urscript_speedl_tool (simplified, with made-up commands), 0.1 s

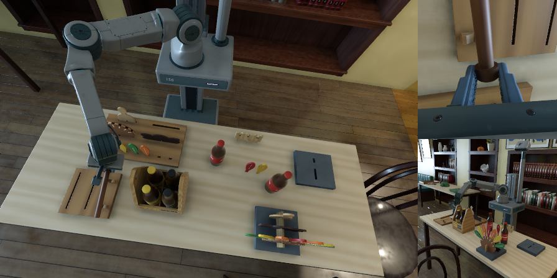R -339 800 257, -29 96 -1, -96 -29 1, 26. Base. Camera 887, 6 89 45, 100 -7 0

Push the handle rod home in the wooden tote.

speedl(in_tool([0.010, 0.093, -0.117, -0.43, 0.36, -0.94]), a=5)
rq_move(254)
set_base([0.000, 0.000, 0.00])
